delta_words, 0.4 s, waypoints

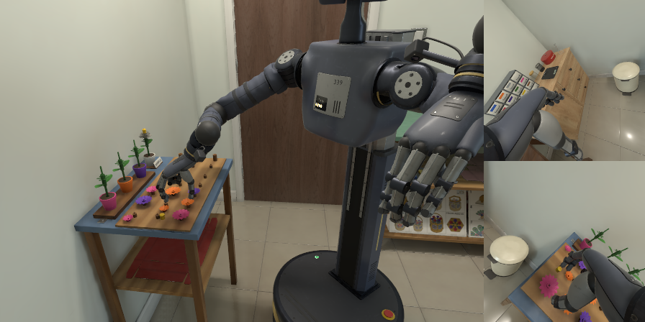R -220 492 811, -2 100 0, -100 -2 -6, 59, tips 14 10 125, 24 83 125, 6 84 126, -10 40 66, -21 40 60. L 224 228 357, 0 100 0, 85 0 53, 96, tips 15 12 123, 21 -106 124, 4 -106 125, -13 -107 122, -28 -104 102. Base. Camera 588, -2 43 90, 100 5 0

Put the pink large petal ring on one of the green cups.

R left 1 down 55 tipaway 0 close 1t500500500i500500500m500500500r500500500l500500500 L right 0 B500500500
